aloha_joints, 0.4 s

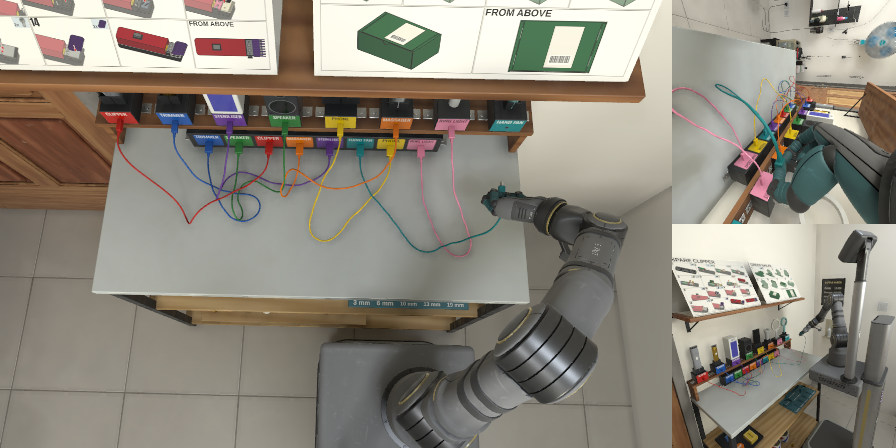R joints 44 17 2 114 -118 -67 -5, 452 -146 214, 71 -1 -71, 0 100 -1, 2, tips 14 28 90, 15 48 92, 6 38 53. Torso joints 577. Base. Camera 100 152 1145, 29 1 -96, 2 -100 0
[0.776, 0.305, 0.030, 1.990, -2.052, -1.170, -0.089, 0.03, 0.014, 0.028, 0.090, 0.015, 0.048, 0.092, 0.006, 0.038, 0.053, 0.577, 0.000, 0.000, 0.000]

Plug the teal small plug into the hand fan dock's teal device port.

[0.775, 0.301, 0.031, 1.994, -2.052, -1.168, -0.090, 0.00, 0.017, 0.043, 0.082, 0.018, 0.035, 0.083, 0.006, 0.038, 0.053, 0.577, 0.013, -0.047, 0.000]
